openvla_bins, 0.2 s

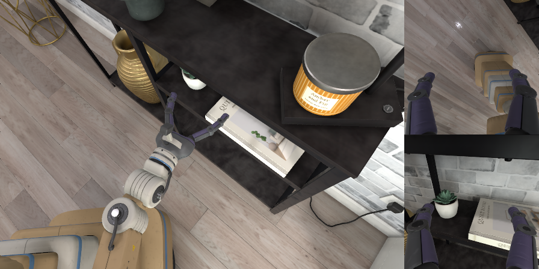R -11 -69 630, 46 -78 43, 88 39 -26, 126, tips 0 -75 146, 0 74 146. L -790 -159 412, 10 41 91, 99 -10 -6, 126, tips 0 75 146, 0 -74 147. Camera 1253, -10 -38 -92

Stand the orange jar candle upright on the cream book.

141 139 97 131 132 135 255 128 128 128 128 128 128 128 128 128 128 128 128 255 128 128 128 128 128 128
